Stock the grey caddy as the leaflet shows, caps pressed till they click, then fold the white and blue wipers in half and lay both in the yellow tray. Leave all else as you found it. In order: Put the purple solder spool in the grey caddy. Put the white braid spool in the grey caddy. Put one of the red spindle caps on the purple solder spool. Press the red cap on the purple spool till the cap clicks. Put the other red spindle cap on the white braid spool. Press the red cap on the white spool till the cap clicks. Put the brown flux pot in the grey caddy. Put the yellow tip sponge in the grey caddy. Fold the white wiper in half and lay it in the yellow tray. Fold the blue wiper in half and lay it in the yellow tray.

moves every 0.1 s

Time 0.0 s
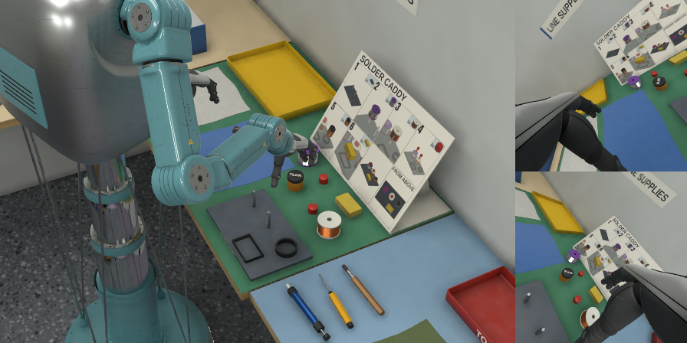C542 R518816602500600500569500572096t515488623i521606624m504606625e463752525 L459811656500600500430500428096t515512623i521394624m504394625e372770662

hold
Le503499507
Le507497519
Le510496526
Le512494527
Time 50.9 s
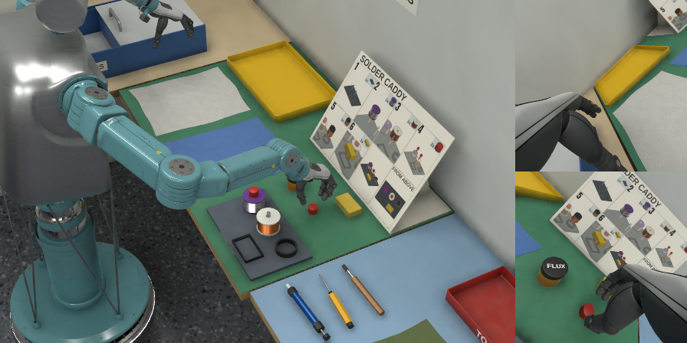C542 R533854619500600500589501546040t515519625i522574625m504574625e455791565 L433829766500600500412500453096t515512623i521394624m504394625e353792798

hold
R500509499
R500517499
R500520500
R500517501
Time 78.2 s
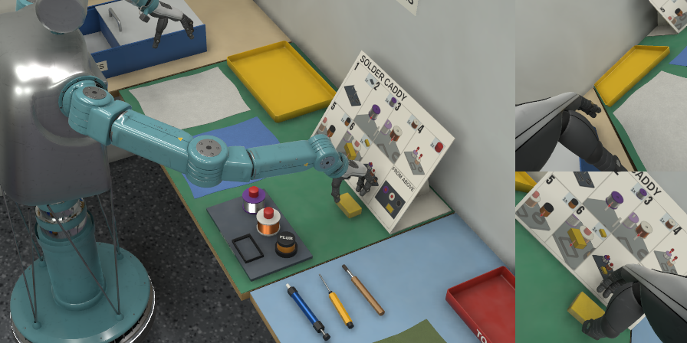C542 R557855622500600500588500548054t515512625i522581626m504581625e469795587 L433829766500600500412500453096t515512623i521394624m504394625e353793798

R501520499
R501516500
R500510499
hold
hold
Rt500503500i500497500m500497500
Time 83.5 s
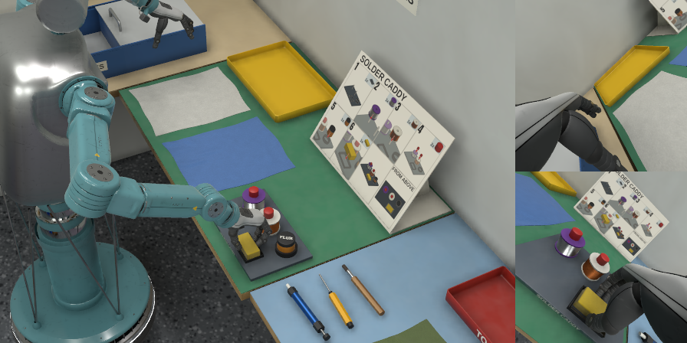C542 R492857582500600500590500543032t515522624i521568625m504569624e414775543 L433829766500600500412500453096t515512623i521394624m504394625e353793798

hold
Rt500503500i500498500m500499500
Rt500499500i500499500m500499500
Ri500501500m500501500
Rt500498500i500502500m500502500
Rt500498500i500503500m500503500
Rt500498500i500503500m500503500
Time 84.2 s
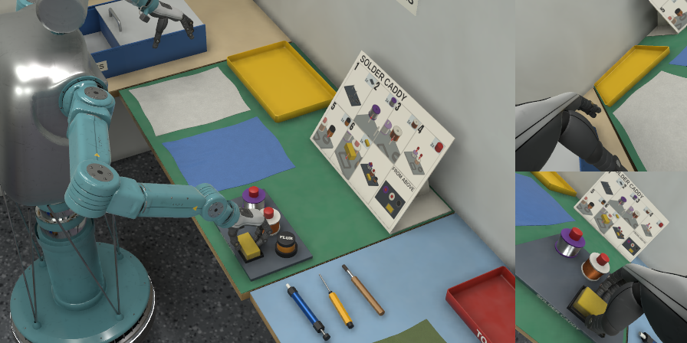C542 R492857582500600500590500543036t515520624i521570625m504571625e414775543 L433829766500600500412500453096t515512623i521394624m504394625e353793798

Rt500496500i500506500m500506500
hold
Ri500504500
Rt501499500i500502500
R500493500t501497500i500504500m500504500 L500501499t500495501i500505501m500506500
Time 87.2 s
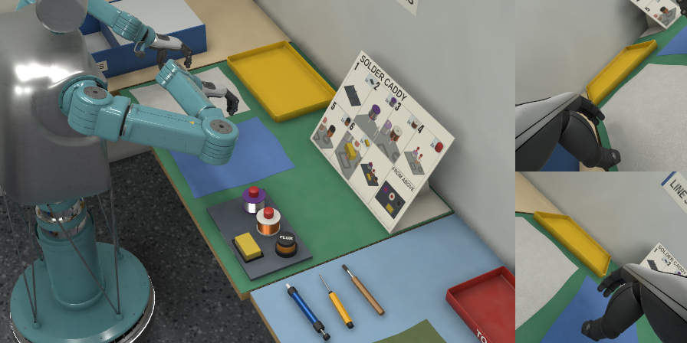C542 R468846698512599505590487541058t515510624i521583625m504583625e473805619 L434852760514599506410515458058t515490624i521417625m504417625e349805796

R476508549502500498500e490510556 L500506499501500499500
R474511543502499498500 L500505499
R475514530501499498500 L500505499
R479517514 L500504499500501499500
R487515503 L500503499
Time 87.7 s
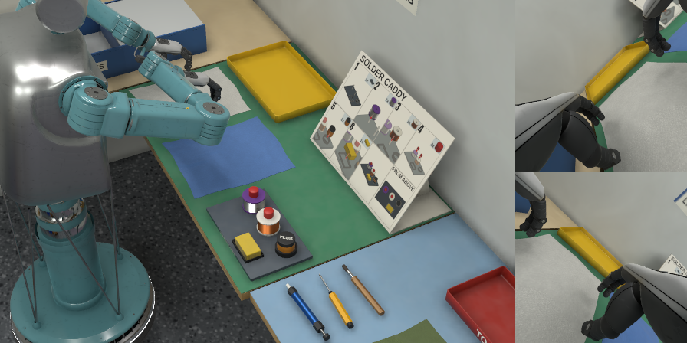C542 R455853717516599507590483541058t515510624i521583625m504583625e466811642 L434855760515599507410517459058t515490624i521417625m504417625e349807795

R494507499
hold
hold
hold
R501509500 L500508501
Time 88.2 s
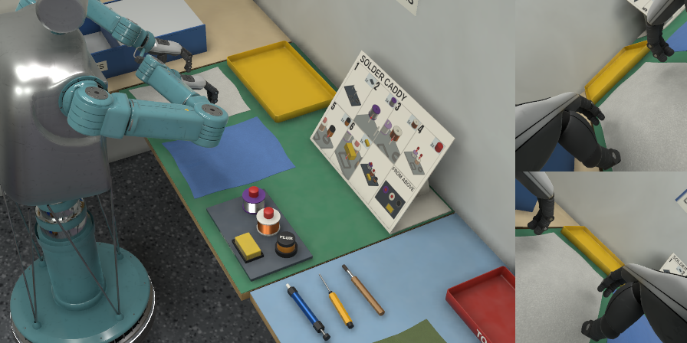C542 R454854716515599507589483541058t515510624i521583625m504583625e465813642 L434855759516599507410517459058t515490624i521417625m504417625e349807795

R501518500 L501516501
R501518500e498506498 L501517501
R501513500e499503499 L501512500
R502507501e499501500 L502507502
R505504502 L505503502
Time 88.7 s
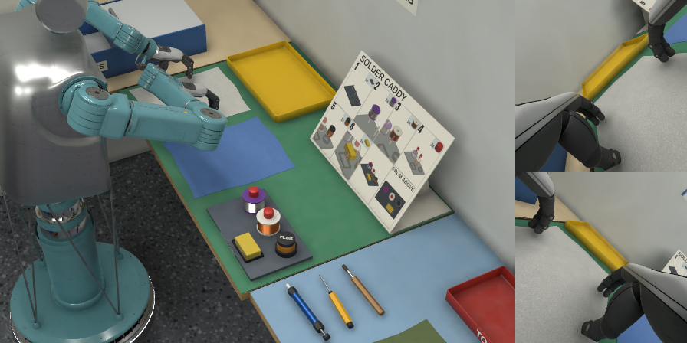C542 R454861717515599507589483541058t515510624i521583625m504583625e464815641 L435861760516599507410517459059t515490624i521417625m504417625e349810794

R507502503 L507501503
R510502504500501500500 L509501504
R513502505t501505500 L512501506t501497500
R515502506 L514501507t501496500
R516502507t501507500 L515501507t501495500e509498500
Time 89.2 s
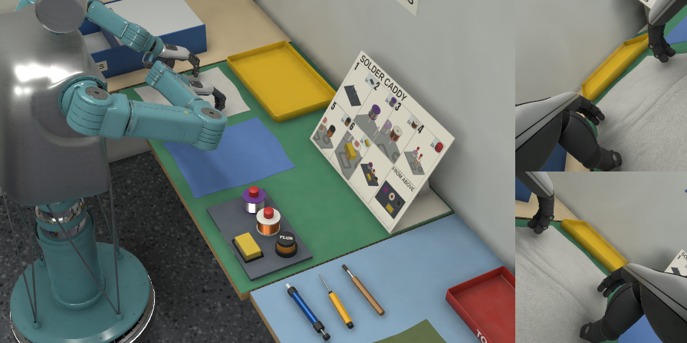C542 R460861719514599507590484541062t515506624i521583625m504583625e465814641 L440862762515599506410516459061t515493624i521417625m504417625e352810794

R515502507t501508500 L514501507t501495500
R510502504t501509500 L509501505t501495500
Lt501495500
Rt501509500
hold
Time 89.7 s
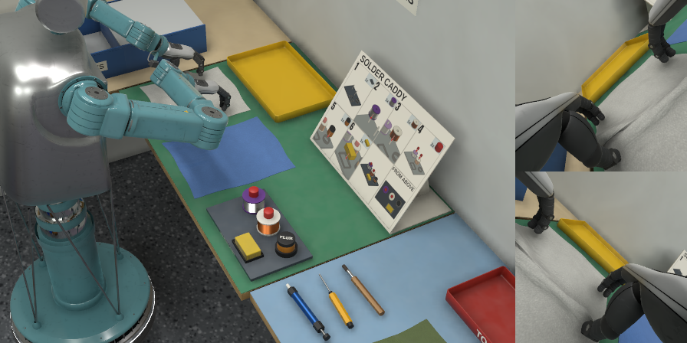C542 R463861721515599507590484541057t515511624i521583625m504583625e465814641 L443862764515599507410517459057t516489624i521417625m504417625e354809794

hold
hold
R501502500500500501500t500503500i500499500 L500502500500500501500t500498500
R500503500499500502500t500505500i500497500m500499500 L500502500499500502500t500495500i500503500m500501500
R500503499498500503500t500502500 L500503500498500503500t500491500i500506500m500503500
R499503499498500504500t500505500i500495500m500496500 L500503500498500503500i500506500
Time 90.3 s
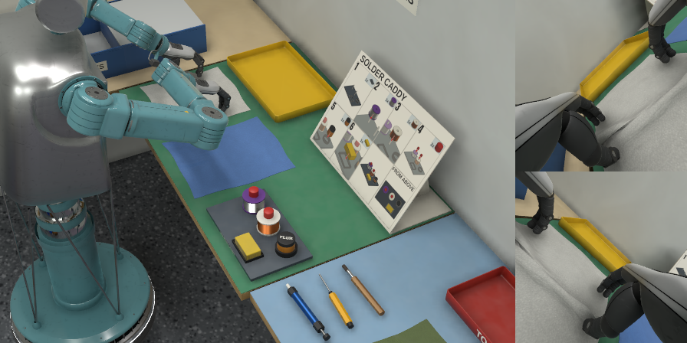C542 R462862720511599505590488541052t516514624i521581625m504582625e465814641 L442862763512599505410513459051t515486624i521421625m504418625e354809794

R499503499498500504500t500504500i500495500m500496500 L500503500499500503500t500487499i500508500m500505500
R499503499498500504500t500504500i500495500m500496500 L500503500499500503500t500490499i500505500
R499503500498500503500t500504500i500495500m500496500e501497501 L500502500499500503500t501488498i500506499m500505499
R499503499498500503500i500495500m500496500 L500502500499500503500t501492499m500505499
R498503499498500503500t500503500i500495500m500496500 L500502500499500503500t501491498i500506499m500506499
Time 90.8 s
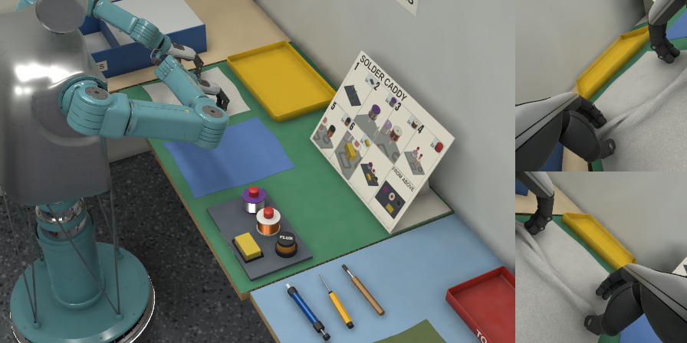C542 R461863720505600502591495541041t515519624i521573625m504576625e466813641 L442863763507600503409507459032t516473623i521429625m504425624e356808794

R498503499499500503500t500503500i500495500m500496500 L499501500499500502500t500493499i500506499m500505500
R498502499t499503500i500495500m500496500 Lt500493499m500504500
R498502498t500503500i500495500m500496500 L499500499t500495500i500504500m500504500
R497502498500500499500i500496500m500496500 L498500499t500496500i500504500m500504500
R497501498t500505500i500495500m500496500 L498500499t500499500i500502500
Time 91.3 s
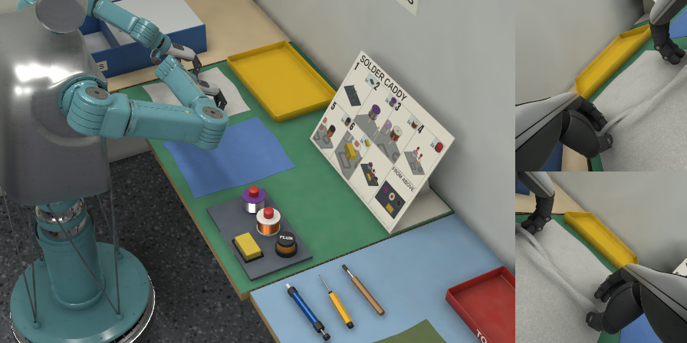C542 R460863719502600502591497541029t516524624i521566625m504570625e466813640 L441863763505600502409505459016t516465622i521436624m504432624e356808794

R497501499t499507501m500496501 Lt499504502i500499501m500502501
R497502499500500499500t499504501i500495500m500494501 L499500499t499503502i500500501m500503501
R497502498t500503500 L498501499i500501501m500504501
R498502498500500499500t500505500i500495500m500494500 L498501499t499499501i500503501m500505500
R498502498t500504500m500494500 L498501499t499498501i500503501m500505500
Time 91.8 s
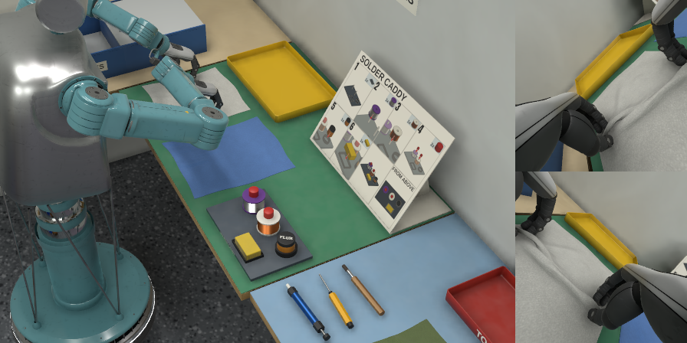C542 R459863719503600502591496541015t515531624i521560625m504562626e465814640 L440863762505600502409505459014t516466624i521437625m504436626e355808794

R498502498500500499500t500504500i500495500m500494499 Li500505500m500506500
R497502498t500505500i500495500m500494500 L498502499t500497501i500506500m500506500
R498502499500500499500i500495500m500494500 L498502499t500496500i500507499m500506499
Rt499504500i500494500m500495500 Lt500495500i500506500m500502499
Rt499505500i500494499m500494499 Lt500494500i500506500
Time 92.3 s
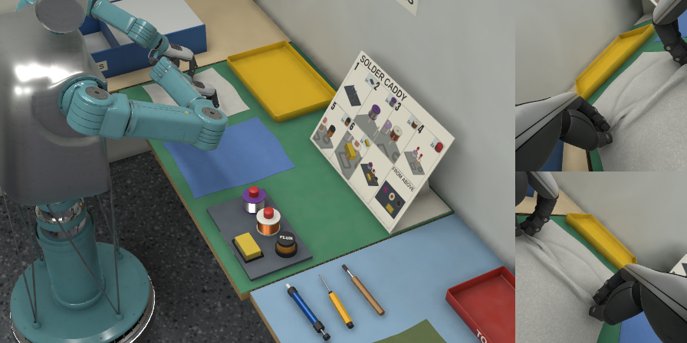C542 R457863718504600502591495541001t516536625i521552626m504553626e465814641 L440863762505600502409506459004t515461625i521445626m504440626e355808794

R500503499t499506500i500494499m500494500 L499502500t500494500i500506500
R500502499t500502500m500494500 L499501500t500493499i500508498
R500497499t500508498i499494498m501497499 L499497500t500495498i500507498m500502499
R500492499t500514495i499490496m501495497 L500492500t500488496i499510497m500505499
R500487500t501519493i498488495m501495496 L500486500t501483493i498512495m500506498
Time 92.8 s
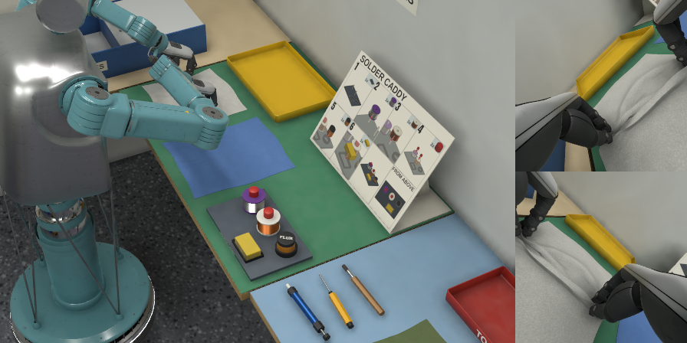C542 R457861718504600502591495541000t515537625i521550625m504549626e465814641 L439861762505600502409505459002t515461626i522447626m504442625e355807794

R500485500t501518494 L500484500t501482493i498512495
R500484501 L500484500t501483494
R500485500e504490502 L501485501
R500487500 L500487500
R500489500 L500490500
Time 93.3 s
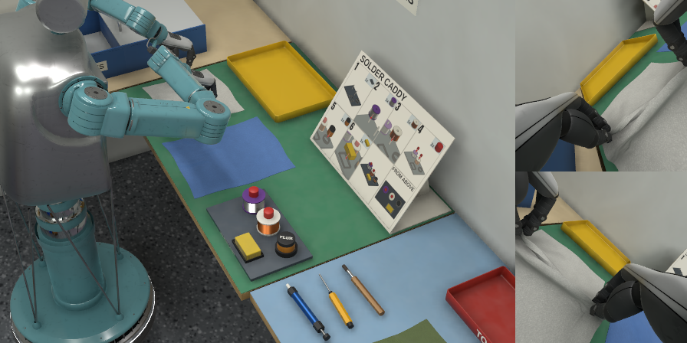C542 R457853718505600502591495542000t515538625i519550626m504549625e467810641 L439853762505600502409505459000t515460625i521446627m504445624e355804795

L500494500
R500498500
hold
L500500500
hold
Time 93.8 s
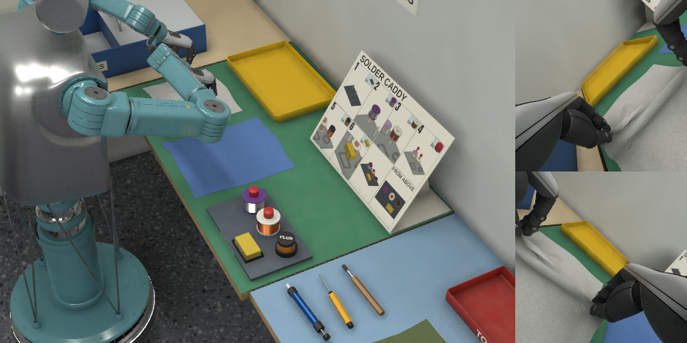C542 R457852718505600502591495541000t515538625i519550626m504549625e467809642 L439852762505600502409505459000t515460625i521446627m504445624e355804795

hold
L493500497499500502500t501485494i499513495m500501499
L487499495499500503500t501496498i500502499m500494501e497494502
L490499496499500502500t500516500i501484500m500483501
L497501498t500527500i500475500m500481501
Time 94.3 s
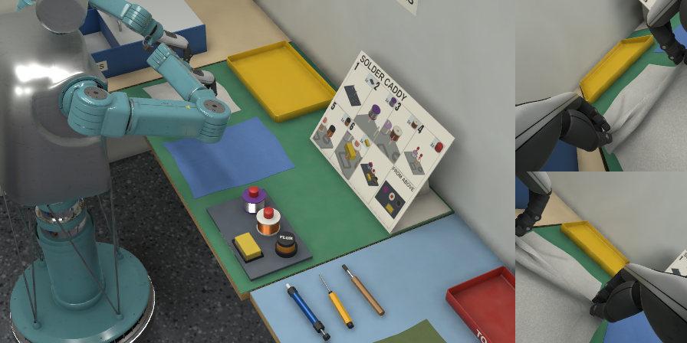C542 R457852718505600502591495541000t515538625i519550626m504549625e467809642 L436851761502600501409502459014t515466625i521439627m504434625e354802796

L500506499t500528499i500477499m500482500
L500511500t500517499i500485499m500488500
L500513500i500493499
L500514500t500502500
L500514500
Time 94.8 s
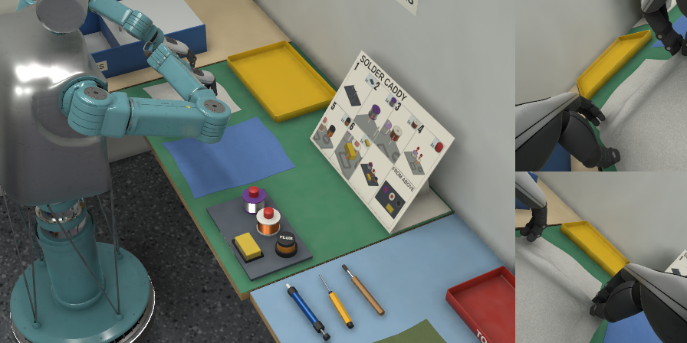C542 R457852718505600502591495541000t515538625i519550626m504549625e467809642 L436857760502600500409502459055t515488624i521418625m504419625e354805795

L500513500
L500512500
L500510500
L500507500
L500505500
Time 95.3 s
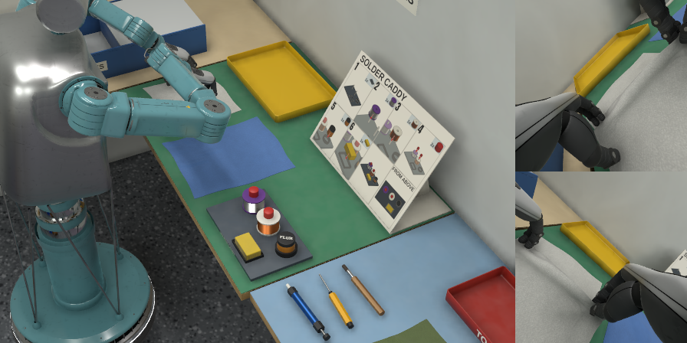C542 R457852718505600502591495541000t515538625i519550626m504549625e467809642 L436862761502600500409502459055t515488624i521418625m504418625e353807794

L500503500
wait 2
Lt500497500i500501500
Lt500492500i500505500m500502500
Lt501487499i500508500m500504500
Lt501486498i500509499m500505499
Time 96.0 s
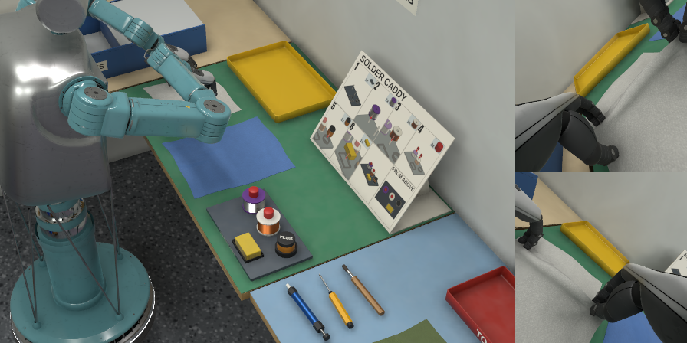C542 R457852718505600502591495541000t515538625i519550626m504549625e467809642 L436863761502600501409502459046t515482624i521422625m504420625e353808794

Lt501488498i500508499m500506499
Lt500494499i500506499m500506500
Lt500495499i500506499m500506500
Lt499509502i500496501m500501501
Lt499508502i500498501m500502501
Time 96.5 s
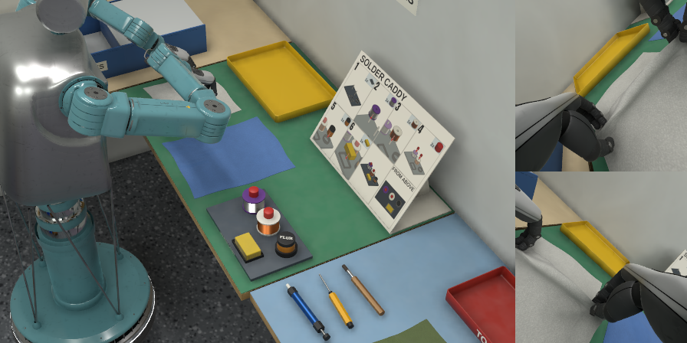C542 R457852718505600502591495541000t515538625i519550626m504549625e467809642 L436863761502600501409502459028t516471623i521430624m504427624e353808794

Li500497501
Lt500499500i500502500m500504500
Lt500495500m500501500
Lt501490498i500506499m500502499
Lt501487497i500508498m500504499
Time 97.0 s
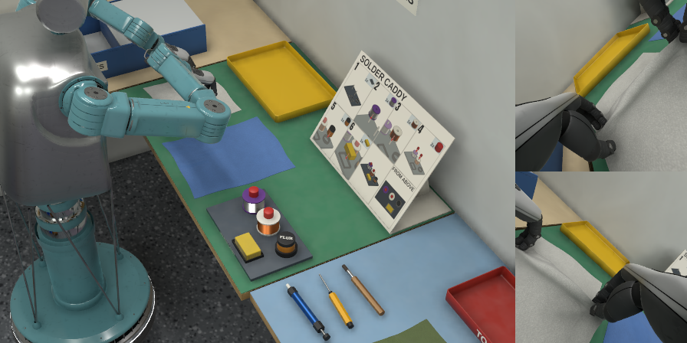C542 R457852718505600502591495541000t515538625i519550626m504549625e467809642 L436863761502600501409502459029t515473624i521431625m504428625e353808794

L499502500500500500500t500501500i500501500m500502500
Lt499502502i500502501m500503501
Lt499503502m500508501
L500501500501500499500t500499501i500503501m500504501
Lt500496500i500505500m500505500
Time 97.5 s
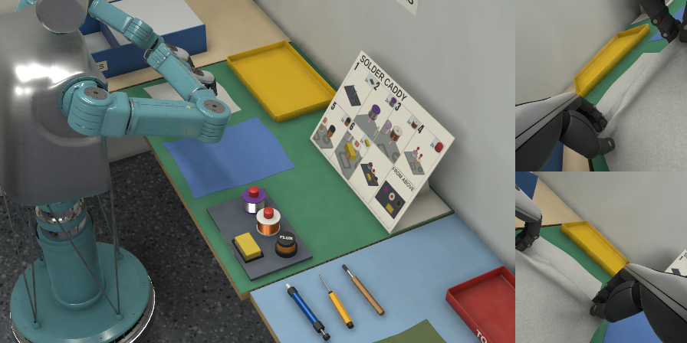C542 R457852718505600502591495541000t515538625i519550626m504549625e467809642 L436863761503600501409504459021t515471624i521435625m504434625e353808794

L499502499t500496500i500505500m500505500
Lt500496500i500506500
Lt500496500i500505500m500505500
L499502500500500500500t500496500i500506500m500505500
Lt500495500i500507499m500505500
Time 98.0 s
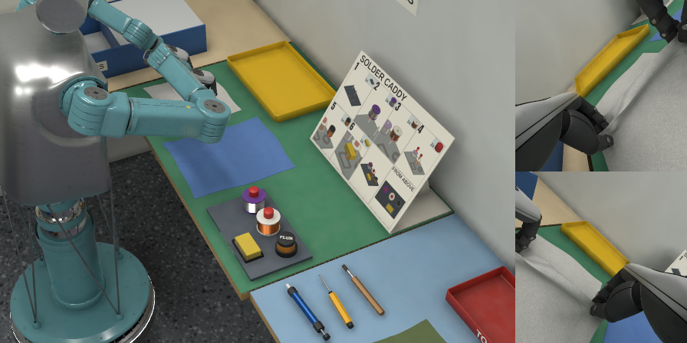C542 R457852718505600502591495541000t515538625i519550626m504549625e467809642 L436863760504600502409504459009t515465625i521443626m504440625e353808794

Lt500495500i500507499m500505500
L500502500500500500500t500495500i500506499m500505500
Lt500494500i500505500m500505500
Lt500498499i500506499m500505500
L500499501m500506500
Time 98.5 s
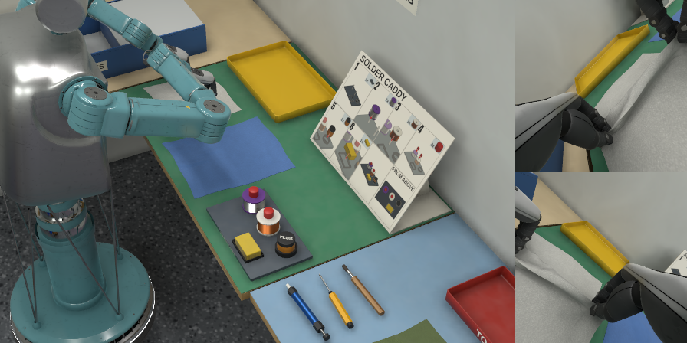C542 R457852718505600502591495541000t515538625i519550626m504549625e467809642 L436863760504600502409505459001t515463626i522448626m504447626e353808794

L500494501i499502499m500506499
L500488500t500493499i499503499m500501499
L500485500t501487497i499505498m500501498
L500484500t502482495i499508497m500503498
L500485500t502481494i499511496m500505497
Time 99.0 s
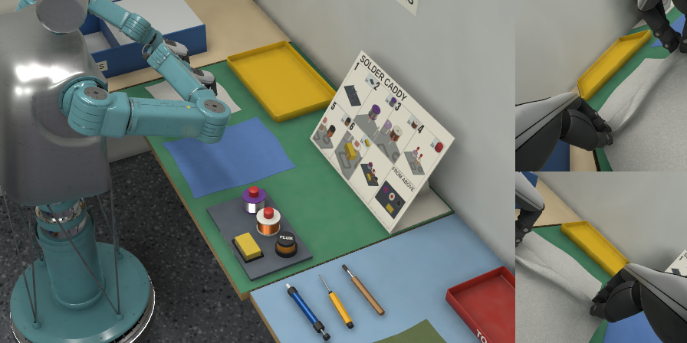C542 R457852718505600502591495541000t515538625i519550626m504549625e467809642 L435857760504600502409505459000t515463626i521450626m504449626e353806795

L501486501
L500488500
L500491500m501505498
Lt502482494
hold
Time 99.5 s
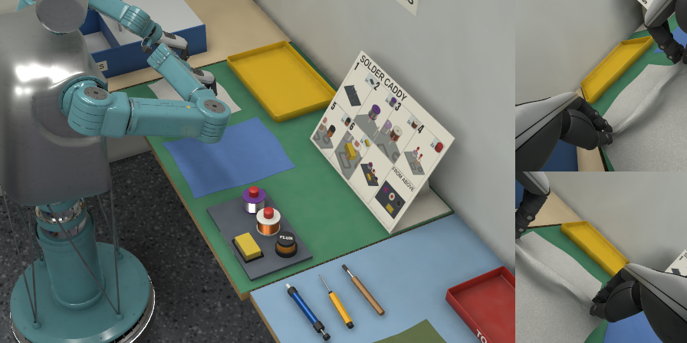C542 R457852718505600502591495541000t515538625i519550626m504549625e467809642 L436852760504600502409505459000t515462625i523450625m504449625e353804796

hold
hold
R501487501501500499500 L501487501501499498500e501492502
R503473502502499497500 L503473502501499496500
R504460502502498495500 L504460502502498495500
R506453503502498494500 L506453503503498495500
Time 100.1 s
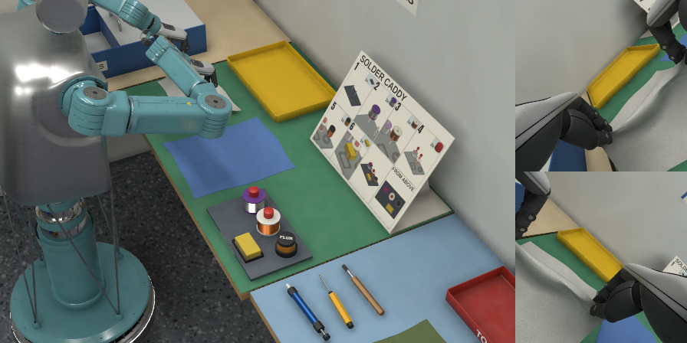C542 R459842719508600504590490543000t515538625i519550626m504549625e469804642 L437841761509600504410510458000t515462625i523450625m504449626e354800797

R509448504503498494500e506471504 L509449504503498494500
R514449505504498493500e506469501 L513450505503498493500
R525458508504499491500e506474497 L524458508505499491500
R536469512505499489500e505481494 L536469512506499490500
R545483515506500489500e504490491 L545483515505499489500
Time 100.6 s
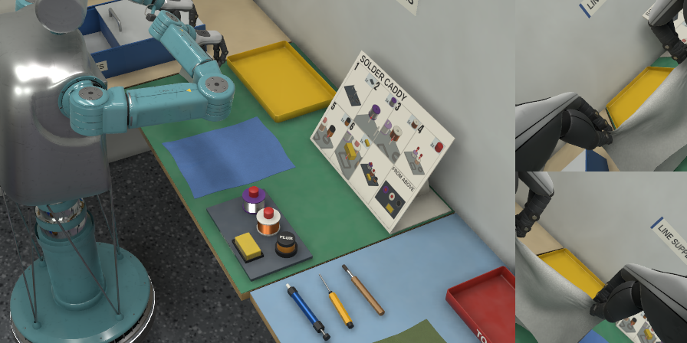C542 R470818723523597512586474544000t515538625i519550625m504549625e471791642 L448818765523597512414526456000t515462625i523450625m504449626e361793797

R549494515506500489500m500495498e503497490 L549493516505500489500
R550500516506500489500e503501491 L550500516506500489500
R551502516506500489500 L551502516506500489500
R552502516506500489500 L552503516506500489500e524509489
R551502516506500489500 L551502516506500488500e524508488
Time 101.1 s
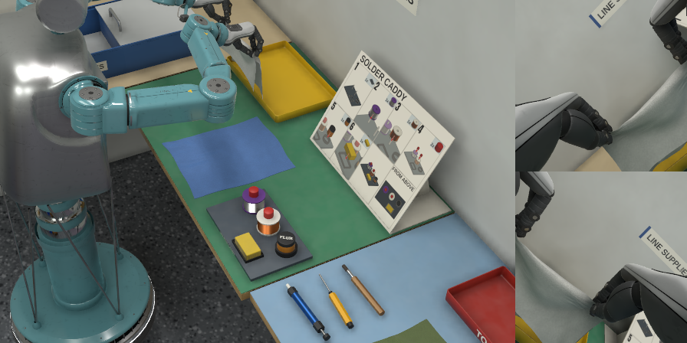C542 R497816732541589521579454540000t514537625i519550625m504548625e472791639 L476816774541589521421546460000t515462625i523450625m504449626e374796792

R551502516506499489500 L551502516506500488500e525509486
R551503517506499489500 L551503516505500489500e526511483
R551503516506500489500 L551503516506500489500e529510479
R550503516506500489500 L550503516506500488500e529509476
R547506517505500490500 L548506516505501490500e530508474
